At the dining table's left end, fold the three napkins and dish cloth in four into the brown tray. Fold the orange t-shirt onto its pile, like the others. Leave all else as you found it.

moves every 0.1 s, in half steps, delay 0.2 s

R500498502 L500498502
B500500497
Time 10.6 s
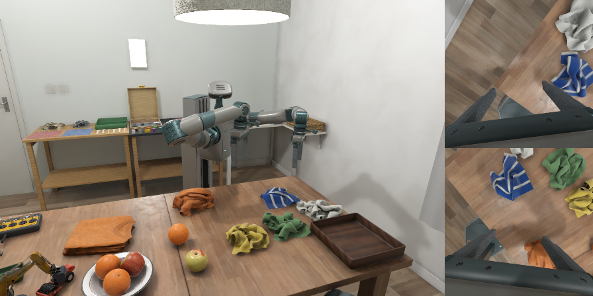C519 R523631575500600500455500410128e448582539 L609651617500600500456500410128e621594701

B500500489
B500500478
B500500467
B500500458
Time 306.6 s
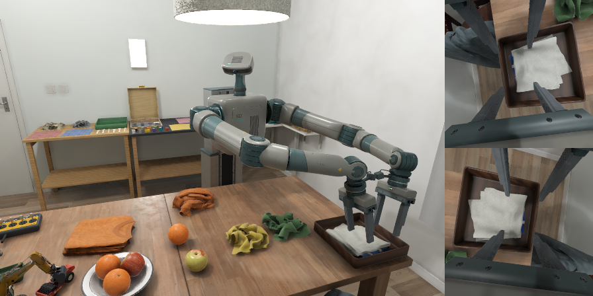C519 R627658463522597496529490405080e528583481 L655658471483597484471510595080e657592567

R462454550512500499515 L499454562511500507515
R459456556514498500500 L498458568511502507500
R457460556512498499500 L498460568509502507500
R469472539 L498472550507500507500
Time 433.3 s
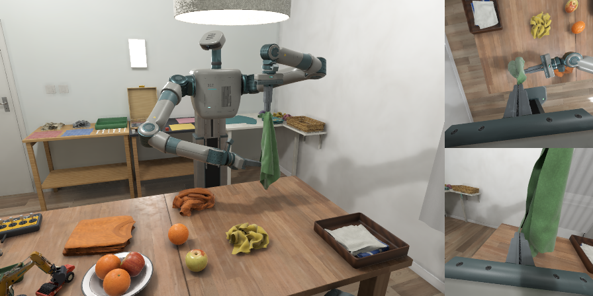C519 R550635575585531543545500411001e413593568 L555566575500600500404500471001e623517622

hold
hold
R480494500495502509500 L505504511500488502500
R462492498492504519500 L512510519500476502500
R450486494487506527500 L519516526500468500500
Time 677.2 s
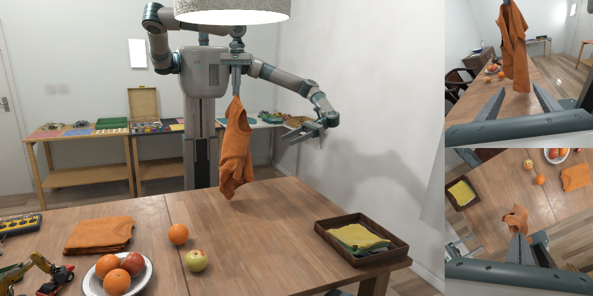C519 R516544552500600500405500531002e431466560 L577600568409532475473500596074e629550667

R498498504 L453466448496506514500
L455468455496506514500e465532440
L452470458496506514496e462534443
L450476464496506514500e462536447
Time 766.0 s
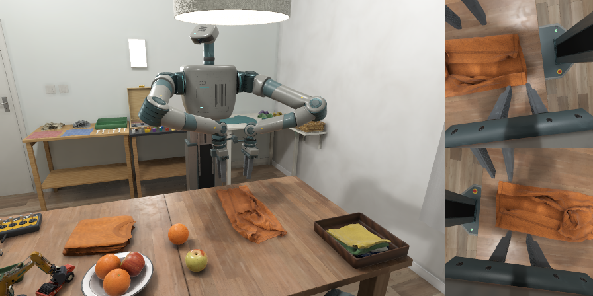C519 R501655568508600500529497404041e433558519 L535663595494600496471502596040e617566589

R492560574498500498500 L486530515496500500496e499556526
R491562576496500498500 L486530515e497554526
R494560572 L486528515496500500500e494542515
R494542552 L489520511
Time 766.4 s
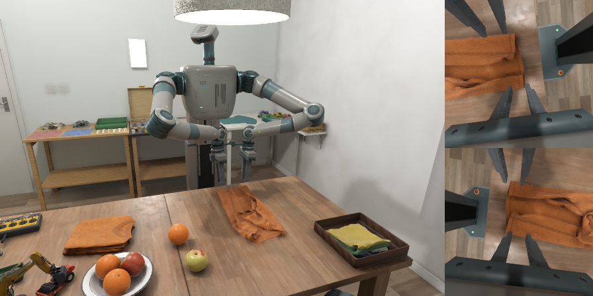C519 R499667583509600498529495405037e439572523 L532669598494600494471504595036e616575592

R497520526
hold
hold
hold
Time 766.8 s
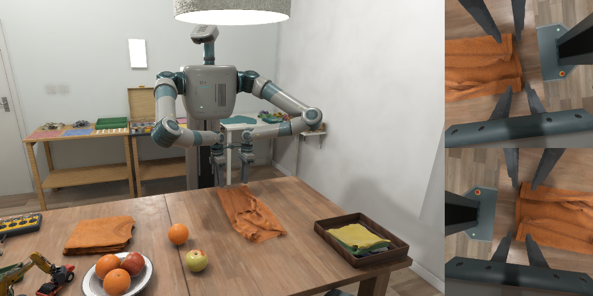C519 R499671587510599498529495405037e441580526 L531671599494600493471505595036e615579593

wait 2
R500516502 L498514502
R500532502 L498530502
R498540504500502498500 L500540502500502502500
R498536504e495518508 L500536502
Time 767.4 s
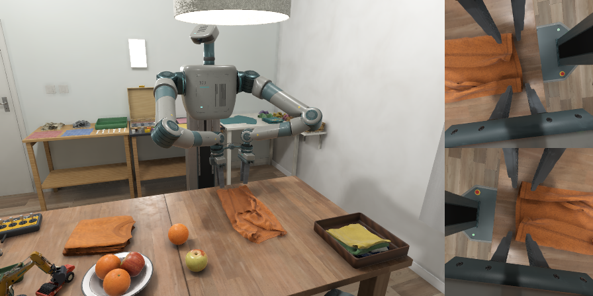C519 R499675587510599497529495405037e441581527 L531674599494600493471505595036e615580594

R498528502e499512506 L500530502
R500522502e502508504 L498524502
R500518502e499510506 L498518500
R500516502e498508504 L498516500
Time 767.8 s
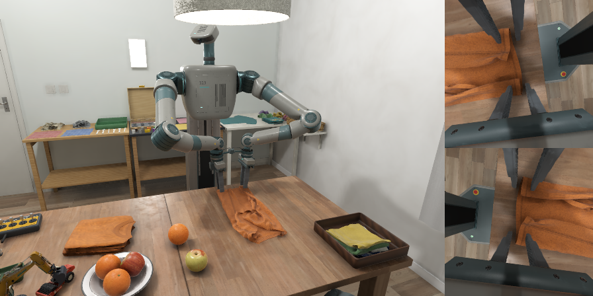C519 R499679587510599497529495404037e441584528 L531679599493599493471505596036e615583596

R498512502e498508504 L498512502
R498508502e498504502 L498508502
Re498502502
hold
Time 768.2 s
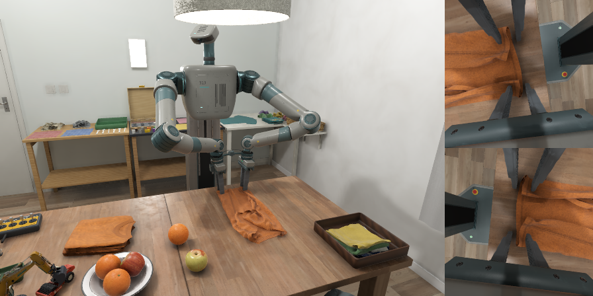C519 R499682588511599497529494404037e441585529 L531681599493599492471506596036e614584596

hold
hold
R500504498500500500492 L500504498502500500492
R501504494502500500483 L501506494502500500484
R501504492 L501506492
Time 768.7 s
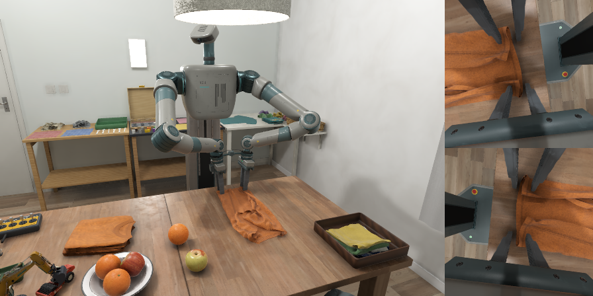C519 R499682587511599497529494404030e441586529 L531681599493599492471506596032e614584596

R501506490502500500492 L503506492500500500492
R502506486 L503506490
R501506488500500500494 L503506490500500500493
R502506486500500500494 L503506488502500500494
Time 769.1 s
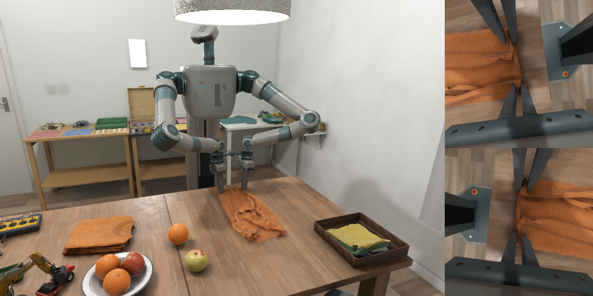C519 R500681586511599497529494404006e440584529 L532681597493599492472506596005e614583596

R501506488 L503508488
R501506490
hold
hold
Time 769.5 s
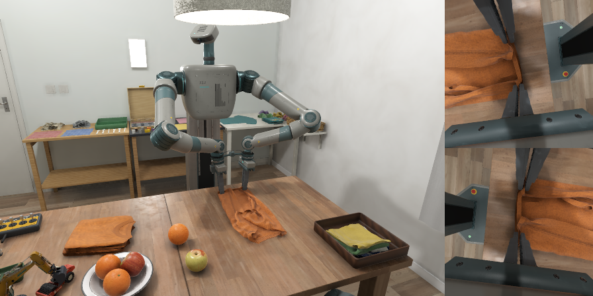C519 R500681584511599498529495404006e440583528 L532681596493600493472505596005e615582595

R498506496
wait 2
R498498496 L502500496
R498490496500500502500 L504490496
R498480496502500502490 L504482496500498500500
R500472496 L502474498
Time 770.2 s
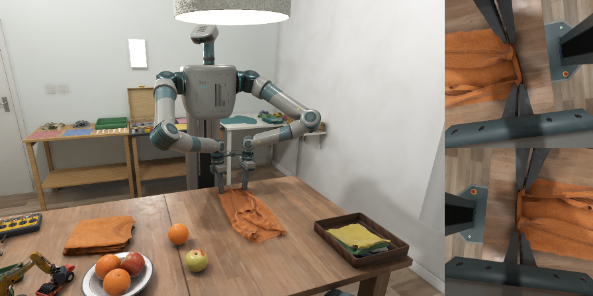C519 R500681584510599498529495404005e440583528 L532681595493600493472505596004e615581595

R500468496 L500468496
R501466494 L501464494
R501460492502500502500 L503460490502500500500e510462487
R503456488 L503456488e510456485
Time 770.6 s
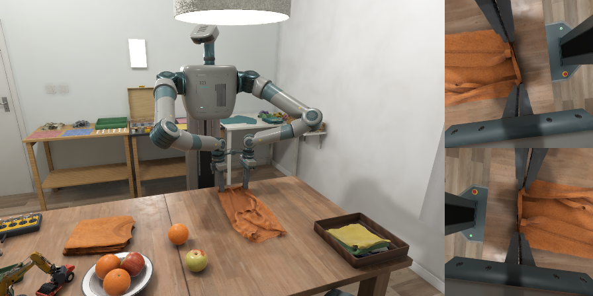C519 R501677583510600499529496404003e440579526 L533677594493600493471505596004e616578594

R506450483 L506450483504500500500e510448483
R506446479502500500500 L506446479e512446485
R507442475504500500500 L507442475e514442485
R507442473 L507442473502500500500
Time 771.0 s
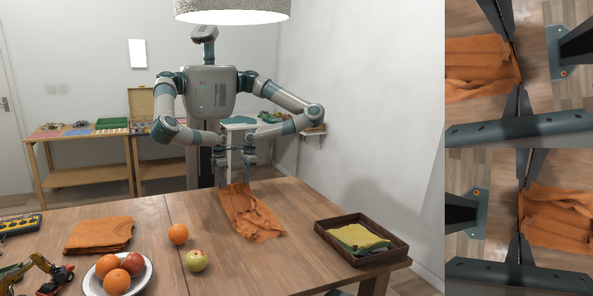C519 R502669580509600499529497404003e440572523 L534669591492600495471503596004e618570592

R509444471 L507444471504500500500
R510446469502500502500 L508444469
R510448467 L510448467
R510450465e489444487 L510450467
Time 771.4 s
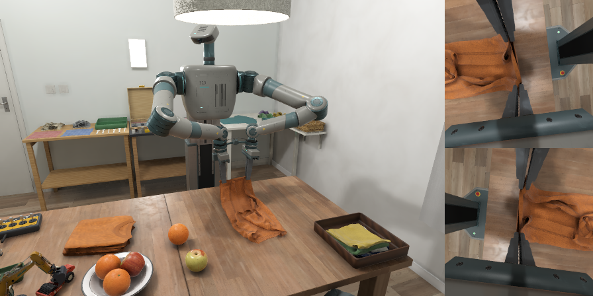C519 R504658574508600501529499404003e438562520 L536658585492600497471501596004e620560590

R510454465e485446486 L510452465
R510454463e487452490 L510454463
R510456461e487456492 L512456461
R511458459e487452492 L513456459
